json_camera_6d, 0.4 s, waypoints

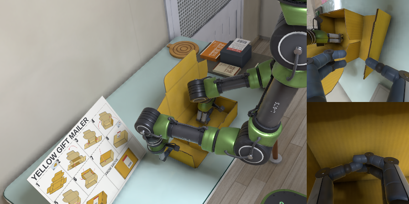R 230 83 1576, 8 74 67, -60 57 -56, 0, tips 0 0 123, 12 -1 124, -12 0 125. L 81 153 1378, 53 9 84, -30 95 9, 36, tips 0 23 127, 12 -30 131, -12 -30 131. Base. Camera 1114, -14 -75 -65
{"right": {"position": [0.230, 0.083, 1.576], "rotation": [0.798, 0.354, -0.487, -0.597, 0.573, -0.561], "gripper": 0.000, "thumb": [0.000, 0.000, 0.123], "index": [0.012, -0.001, 0.124], "middle": [-0.012, 0.000, 0.125]}, "left": {"position": [0.081, 0.153, 1.378], "rotation": [0.791, 0.305, -0.531, -0.305, 0.948, 0.091], "gripper": 0.036, "thumb": [0.000, 0.023, 0.127], "index": [0.012, -0.030, 0.131], "middle": [-0.012, -0.030, 0.131]}, "base": [0.000, 0.000, 0.000]}

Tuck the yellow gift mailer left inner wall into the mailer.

{"right": {"position": [0.234, 0.090, 1.581], "rotation": [0.798, 0.352, -0.488, -0.596, 0.577, -0.558], "gripper": 0.000, "thumb": [0.000, 0.009, 0.118], "index": [0.012, -0.007, 0.123], "middle": [-0.012, -0.007, 0.122]}, "left": {"position": [0.084, 0.151, 1.383], "rotation": [0.791, 0.306, -0.530, -0.295, 0.949, 0.109], "gripper": 0.050, "thumb": [0.000, 0.037, 0.132], "index": [0.012, -0.030, 0.130], "middle": [-0.012, -0.030, 0.130]}, "base": [0.000, 0.000, 0.000]}
